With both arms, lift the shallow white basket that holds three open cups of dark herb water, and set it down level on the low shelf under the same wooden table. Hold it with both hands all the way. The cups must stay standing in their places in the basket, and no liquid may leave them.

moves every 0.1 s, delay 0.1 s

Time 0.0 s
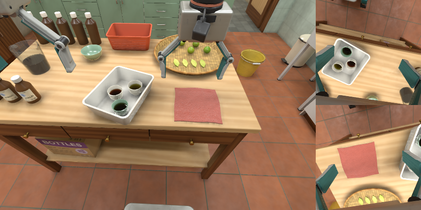C550 R524574337500600500400500505144e601503305 L434555321500600500400500505144e360518291

hold
R500503500 L500503500
R500511501e501511504 L500511501e499505500
R500522501499500500500e502520507 L500521501499500500500e498512501
R500531501e502528510 L500530502e497519502
R500532501e503530511 L500531502498500500500e497524504
R500531501499500500500e504532512 L500530502e498527507
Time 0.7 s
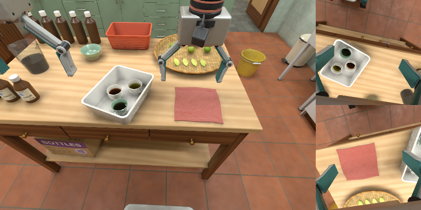C550 R524576336500600499400500505144e602505305 L434557320500600499400500505144e360518289

R500531500e504534513 L500530501e498530509
R500529500e504533514 L500529501e497530510
R500527501e505530513 L500527501e497527510
R500524500e504528513 L500524499e497527509
R500520499e504525512 L500521498e497525509
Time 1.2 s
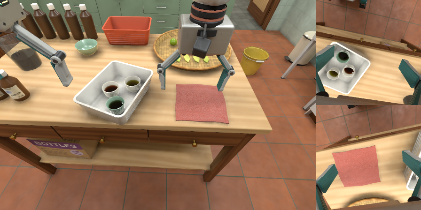C550 R523577329500600498400500505144e603507302 L433558313500600498400500505144e358518285

R500516499501500500500e504522511 L500517498501500500500e497523508
R500507499e504515508 L500509498e498517507
L500502498502500500500
R500498499501500500500
hold
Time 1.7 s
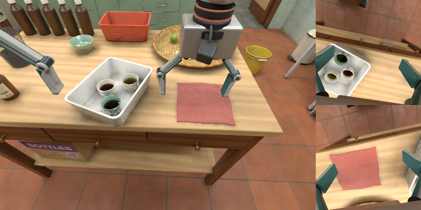C550 R523573320500600500400500505144e604505298 L433554304500600500400500505144e357516280

hold
hold
hold
hold
hold
